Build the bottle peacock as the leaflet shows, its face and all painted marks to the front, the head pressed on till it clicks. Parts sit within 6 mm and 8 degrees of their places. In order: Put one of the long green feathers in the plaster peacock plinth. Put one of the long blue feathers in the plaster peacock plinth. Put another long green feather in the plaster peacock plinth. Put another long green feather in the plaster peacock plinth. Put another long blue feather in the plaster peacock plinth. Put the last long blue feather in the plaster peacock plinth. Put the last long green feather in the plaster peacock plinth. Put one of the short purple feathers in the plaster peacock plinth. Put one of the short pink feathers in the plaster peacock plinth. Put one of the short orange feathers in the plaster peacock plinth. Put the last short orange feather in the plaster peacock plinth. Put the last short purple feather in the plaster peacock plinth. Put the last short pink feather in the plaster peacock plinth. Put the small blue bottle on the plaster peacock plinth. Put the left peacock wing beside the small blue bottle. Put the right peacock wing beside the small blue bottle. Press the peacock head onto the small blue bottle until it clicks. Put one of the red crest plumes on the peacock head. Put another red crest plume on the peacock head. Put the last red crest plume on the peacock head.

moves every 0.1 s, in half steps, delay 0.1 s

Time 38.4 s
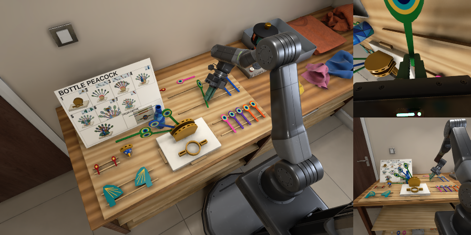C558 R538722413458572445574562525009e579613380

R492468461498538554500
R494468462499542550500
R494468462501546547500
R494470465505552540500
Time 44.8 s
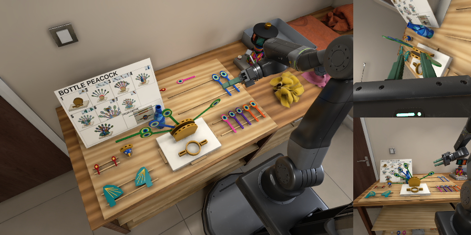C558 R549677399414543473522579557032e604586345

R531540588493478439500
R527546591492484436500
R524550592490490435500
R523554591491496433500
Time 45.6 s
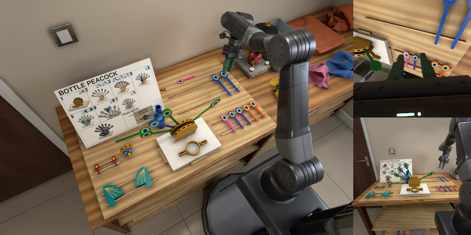C558 R562697440489589455576537554032e585609378

R505552558501510441500
R501540535502508455500
R499526513502506471500
R499512502502502485500
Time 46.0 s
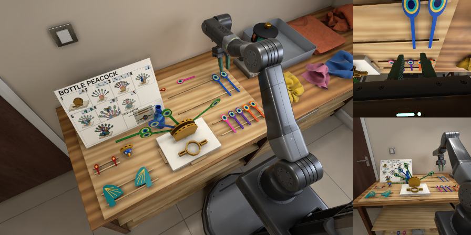C558 R564706452521587456588503548032e573627390

hold
hold
hold
hold
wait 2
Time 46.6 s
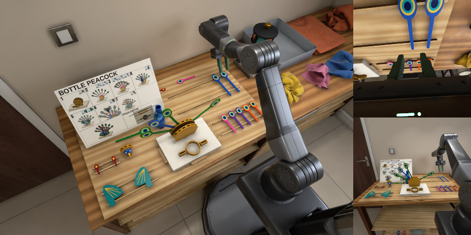C558 R563707452524587456588500547032e571630391

hold
R505516487500500500489
R510536478
R515554469
R519566462
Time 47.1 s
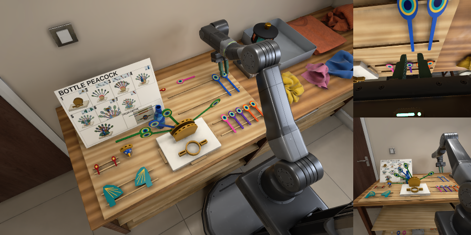C558 R565713449524586456588500547021e571629391

R520570461
R519566462
R516552472
R511534481
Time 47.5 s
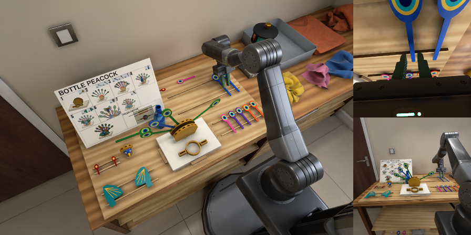C558 R569727441524586456588500547021e572628390

R506516490
hold
hold
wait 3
R500496500
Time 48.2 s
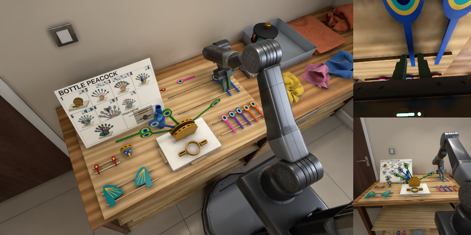C558 R570732439524586456588500547021e572628390

hold
hold
hold
R501498498499500502479
hold
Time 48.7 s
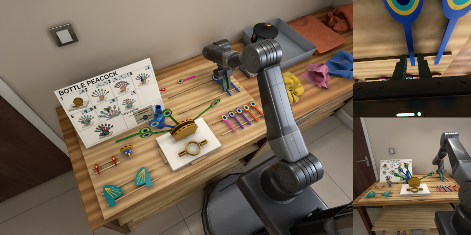C558 R570731439524586456588500548021e572628390

hold
R499500497
hold
hold
R501490498503500499500
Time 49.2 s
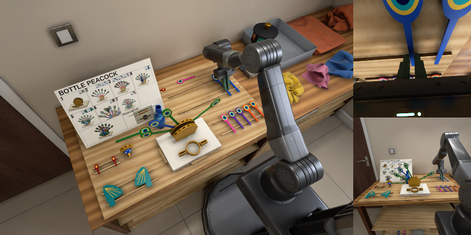C558 R570731439523586456588501548009e572628391

R499472497505500498500
R491448491512500495500
R480430478525498491500
R468424464540496486500
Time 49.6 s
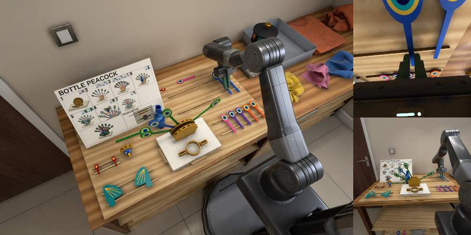C558 R569726439525588460588497547009e572623387

R454424451552494485500
R445430446558492487500
R444434444560490490500
R443440445562488496500
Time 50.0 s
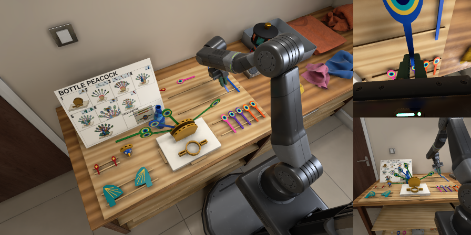C558 R560709429535593496584470545009e570603362

R443444443564488501500
R442450440561488509500
R440454439557488516500
R439462436551486524500
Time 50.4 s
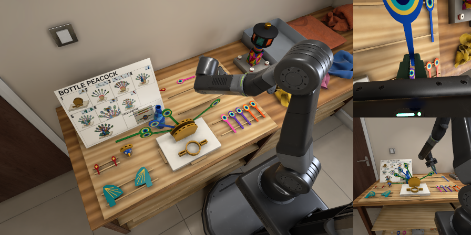C558 R547697416533584543581452533009e574590338

R439470434544484527500
R436476430537482532500
R434482429532480536500
R433488424526480540500
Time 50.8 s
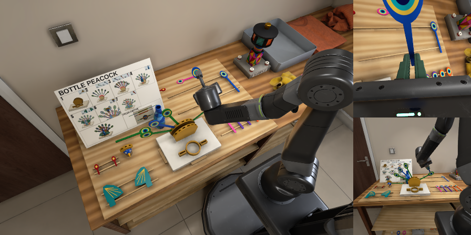C558 R534690403514570570586456527009e580585324

R431496418519480540500
R430502415512478541500
R429508417504476541500
R441512430498480536500
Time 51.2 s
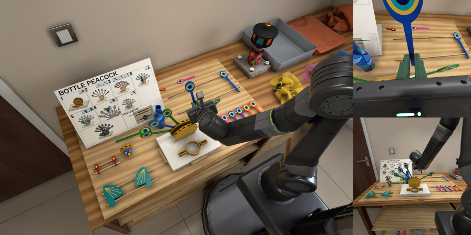C558 R519689385483556581591477535009e581584319

R459516450495486525500
R476512473496492516500
R490504492
hold
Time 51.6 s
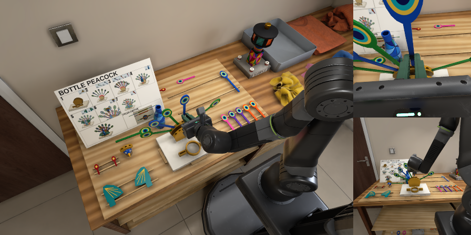C558 R507692370459550576588499548009e578585318

hold
hold
hold
R502500505
hold
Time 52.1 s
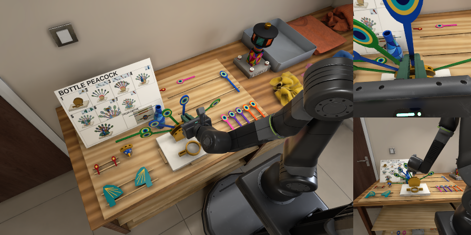C558 R507692370459550576588500548009e578585318

hold
hold
R500504500
R500510500
R500516500
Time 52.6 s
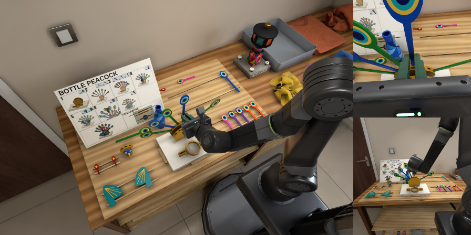C558 R507692370459550576588500548009e577585319

R503522499
R503524499
R502524501
R502520501
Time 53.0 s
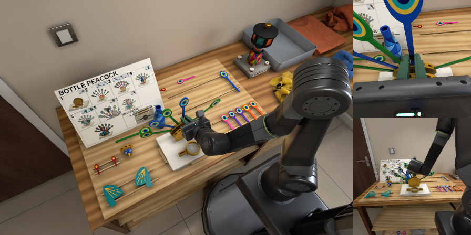C558 R507697370459550576588500548009e572587321

R502514501
hold
hold
R500500500500500500514
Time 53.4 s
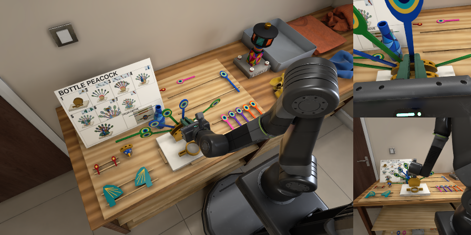C558 R507700370459550576588500548009e569589322

hold
hold
hold
R504498497
R512490486501500498500
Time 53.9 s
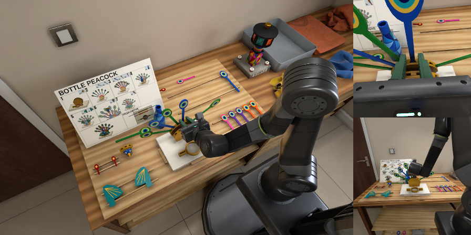C558 R507700370459550576588500548023e569589322

R526478478503500495500
R552464485506500485500
R575454501508504473500
R590452527506512464500
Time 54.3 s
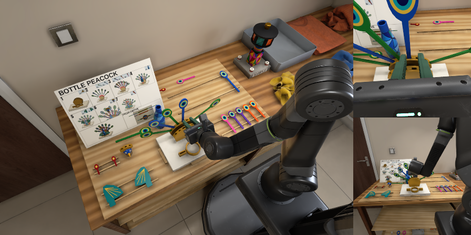C558 R513696367462550577588494548023e576586318

R594456550504518461509
R591464571497524460500
R583472585490530460500
R575482595485534462500
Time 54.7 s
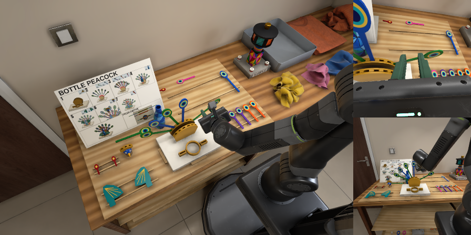C558 R532686377486556582587468537023e592581314

R568490600478534465500
R563496601474534469500
R558502601470534472500
R553510603464532478500
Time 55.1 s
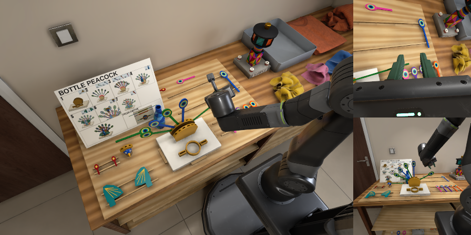C558 R547684398522568570583450523032e589582319

R549514601459530484500
R547518600456526489500
R546524599455520495500
R545530596452516503500
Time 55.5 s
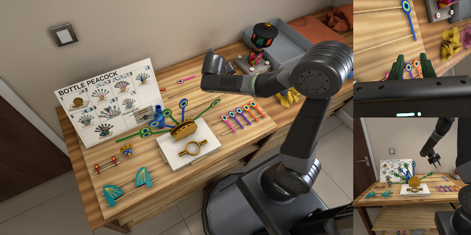C558 R557686417542579544581445521032e579588337

R545534592451510509500
R547538588452504517500
R548542582452500524500
R550546571452494528500
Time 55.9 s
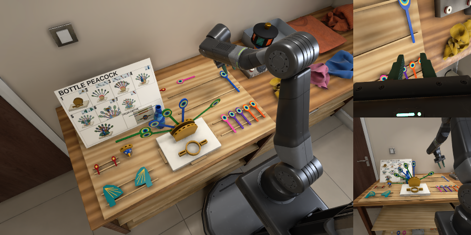C558 R567694441540592503586462533032e575601362

R547546559457490531500
R535536536468490528500
R522522514479492521500
R510508503490496510500
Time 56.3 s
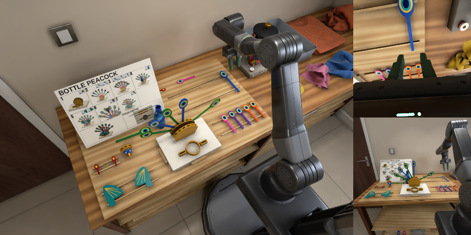C558 R577704454520594474589494545032e581616384

hold
hold
hold
hold
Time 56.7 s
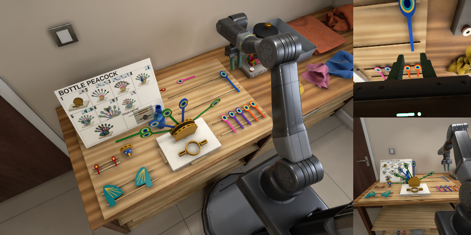C558 R578706455516594470588500547032e582618387

hold
R499500497
R498500495
hold
hold
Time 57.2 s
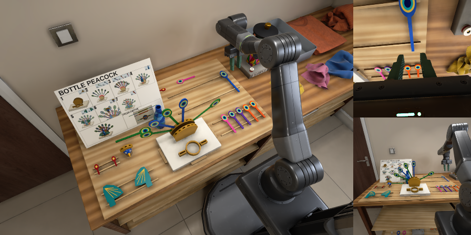C558 R578706454516594470588500547032e582618386

hold
R502516492500498500489
R506538485
R510558478
R515572474
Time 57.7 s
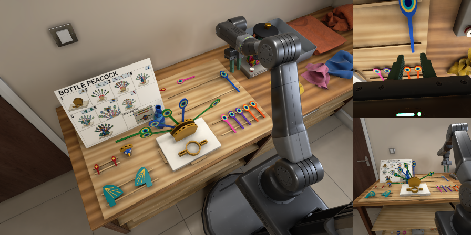C558 R579710453516594470588500548032e582618386

R515578474
R512572475
R509554480
R508536486
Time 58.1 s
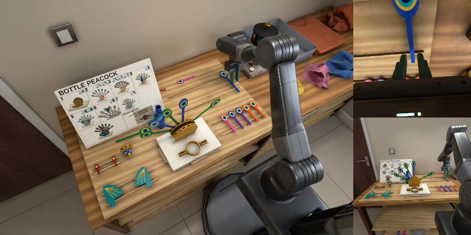C558 R582727448516594470588500548021e582621389

R505518491
hold
hold
R498498499501500498479
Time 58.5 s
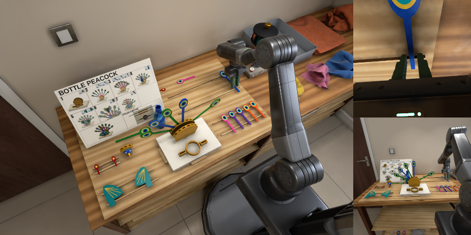C558 R583732446516594470588500548021e582622389

hold
hold
hold
hold
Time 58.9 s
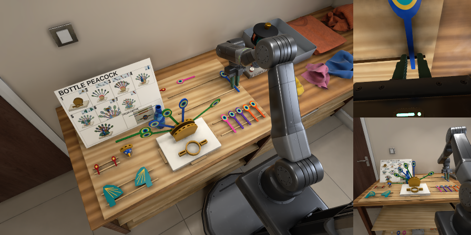C558 R583732446517594470588499548010e581622389

hold
R501496498
R499482497503500502500
R494468494510504508500
R478456483525508516500
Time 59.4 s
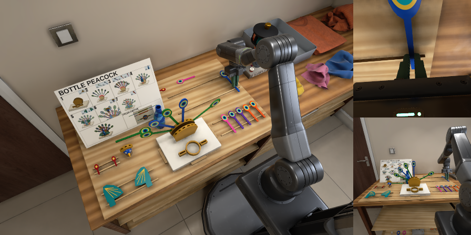C558 R583730446516594471588499548009e582620388

R463446472541512525500
R451438461549516532500
R445434455549520534500
R442430452549520534500
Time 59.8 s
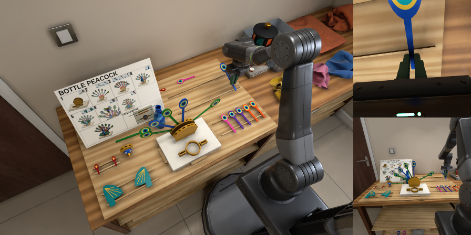C558 R575719441498600497591503540009e586603371

R441430449548520536500
R441430446548520538500
R441430442546518541500
R441432437543516542500
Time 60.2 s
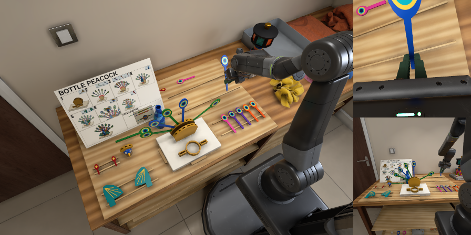C558 R562704429473590535594517529009e592587343

R443438434540516543500
R439446429535514545500
R439452425530510544500
R436464421525506541500
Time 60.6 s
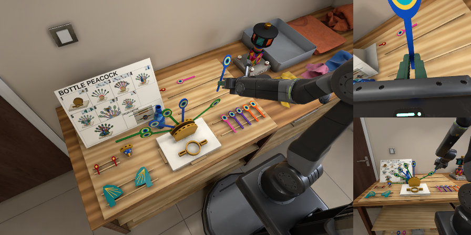C558 R549691414454562563588539526009e598582323

R437478417521504539500
R438498415514500536500
R439518413511496529500
R442538419510494519500
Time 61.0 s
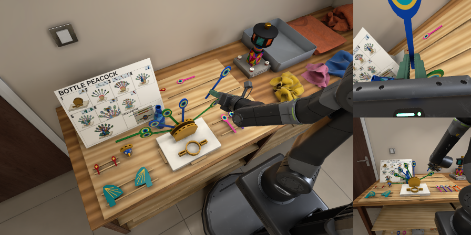C558 R536687396442536573575559530009e594582319

R448552430506494510500
R458550452503494504500
R473540471502496501500
R486522488
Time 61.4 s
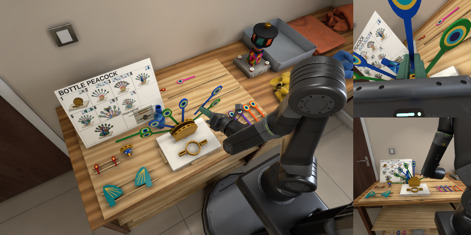C558 R525696381437527573568564535009e570588322

hold
hold
hold
hold
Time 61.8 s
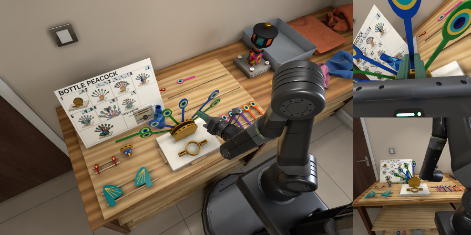C558 R523699379436526572567565536009e564591322

hold
R502500501
R503500502
hold
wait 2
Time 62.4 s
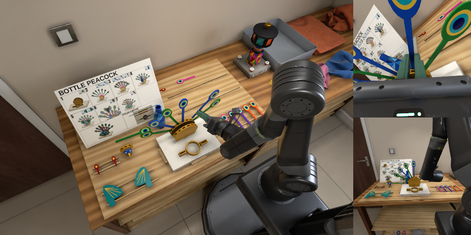C558 R524699380436526572567564536009e564591323

R498504499
R494508499501498498500
R489512496
R488516493
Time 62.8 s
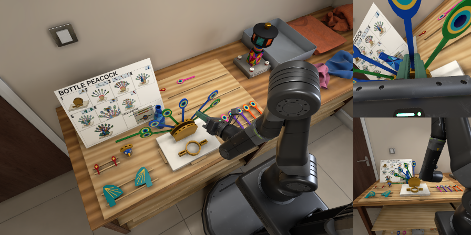C558 R522700379436527572568564537009e562592323

R489518491
R488518493
R490514494
R493510496
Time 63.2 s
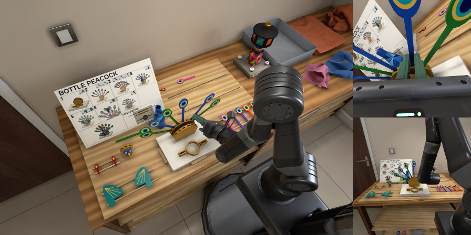C558 R519704378436527572568564537009e555596323

hold
hold
R500502500500500500514
hold
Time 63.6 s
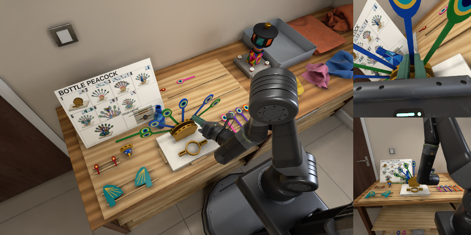C558 R519705377436526572568564537009e553597323

hold
hold
R504498497
R515492485497498501500
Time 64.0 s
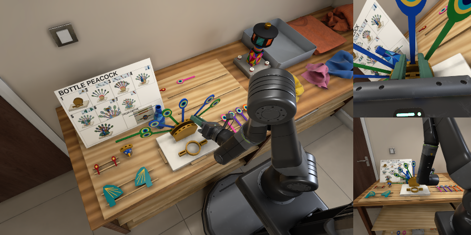C558 R519706377436526572568564537023e552597323

R522482469494496503500
R517458450483490514500
R502434435472486526500
R479416435462484536500
